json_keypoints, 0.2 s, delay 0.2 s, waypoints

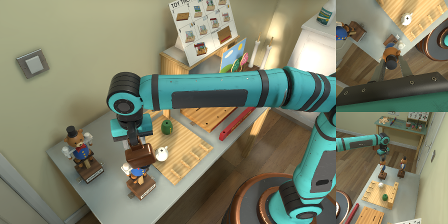R 471 525 263, 0 0 -100, -42 -91 0, 36. Camera 69 709 875, 54 -42 -73, -62 -79 0
{"arm": {"points": [470.2, 525.1, 382.6, 482.4, 550.9, 262.7, 458.7, 499.7, 262.6]}}

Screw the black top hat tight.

{"arm": {"points": [469.9, 525.2, 382.0, 474.6, 534.6, 262.0, 466.0, 516.1, 261.9]}}
